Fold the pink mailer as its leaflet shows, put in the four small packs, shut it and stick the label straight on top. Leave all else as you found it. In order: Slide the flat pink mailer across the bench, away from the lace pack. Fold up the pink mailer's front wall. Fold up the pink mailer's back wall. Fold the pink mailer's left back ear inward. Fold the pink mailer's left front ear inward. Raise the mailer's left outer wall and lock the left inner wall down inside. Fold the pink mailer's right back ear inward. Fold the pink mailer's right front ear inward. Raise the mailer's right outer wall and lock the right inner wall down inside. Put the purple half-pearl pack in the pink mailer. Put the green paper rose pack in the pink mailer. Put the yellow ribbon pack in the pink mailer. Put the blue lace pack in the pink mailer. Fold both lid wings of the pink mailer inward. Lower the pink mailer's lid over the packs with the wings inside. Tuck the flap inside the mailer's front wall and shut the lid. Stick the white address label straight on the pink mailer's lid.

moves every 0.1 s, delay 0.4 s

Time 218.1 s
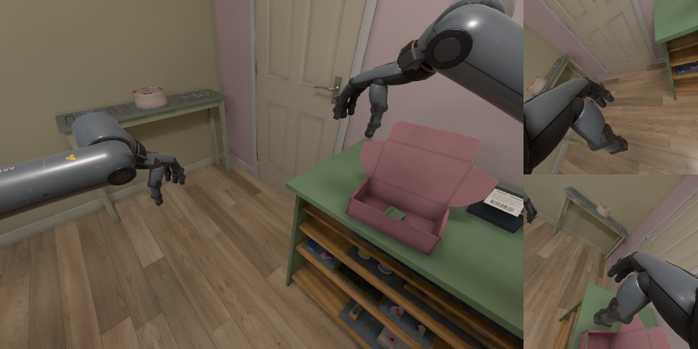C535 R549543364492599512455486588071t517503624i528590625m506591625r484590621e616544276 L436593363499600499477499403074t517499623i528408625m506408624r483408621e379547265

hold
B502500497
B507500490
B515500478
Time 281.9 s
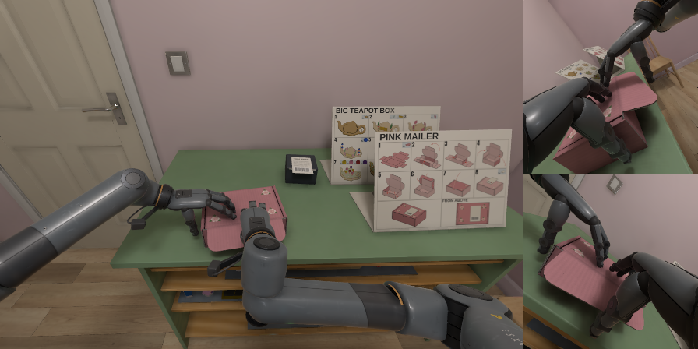C535 R491614346495590543491457590096t517487622i529606623m506607625r482607621e584601289 L465617355540591505412540476096t516513622i529394623m506393624r482393621e386583270

L494481538499497511500m500495500
L495486544500496511500m500490498
L497488545501496511500m500490498
Rm500499499 L503490544500497513500
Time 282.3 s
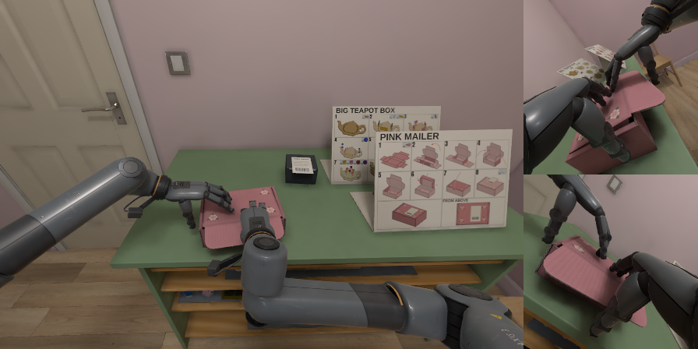C535 R491614346495590543491457590096t517487622i529606623m506607625r482607621e584601288 L463611358536593504410536475096t516513622i529394623m506404626r482393621e386579272

L511493542500499514500
L521498541500501515500m500499500
L526503538500502516500
L520514524501502512500
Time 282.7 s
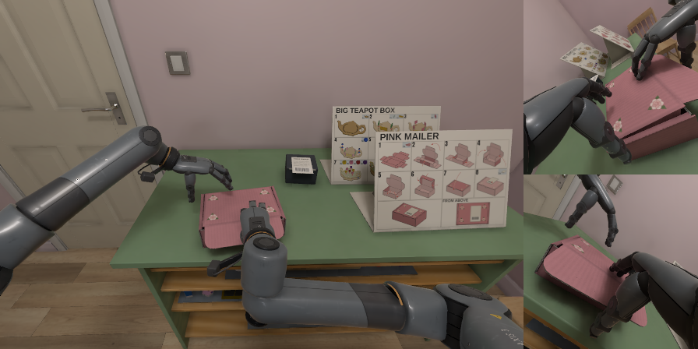C535 R491614345495590543491456590096t517487622i529606623m506607625r482607621e584601288 L460606375522597505407523471096t516513622i529394623m506396625r482393621e396573286

Rm500500501 L511525508501501506500
L503530496e497511498
L501527490
L501517492
